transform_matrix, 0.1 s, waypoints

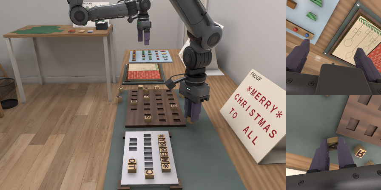R 281 -494 53, 0 0 -100, -15 99 0, 21. L 395 242 148, 0 0 -100, 0 -100 0, 94. Base. Camera -122 -1081 465, 32 84 -43, 93 -36 -1
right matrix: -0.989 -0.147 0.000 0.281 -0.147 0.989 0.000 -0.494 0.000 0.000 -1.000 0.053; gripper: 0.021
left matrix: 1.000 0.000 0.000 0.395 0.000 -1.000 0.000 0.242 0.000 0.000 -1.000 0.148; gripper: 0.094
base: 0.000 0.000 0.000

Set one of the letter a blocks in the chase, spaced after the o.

right matrix: -0.987 -0.161 0.001 0.268 -0.161 0.987 0.000 -0.500 -0.001 0.000 -1.000 0.073; gripper: 0.012
left matrix: 1.000 0.000 0.000 0.395 0.000 -1.000 0.000 0.242 0.000 0.000 -1.000 0.147
base: 0.000 0.001 0.000
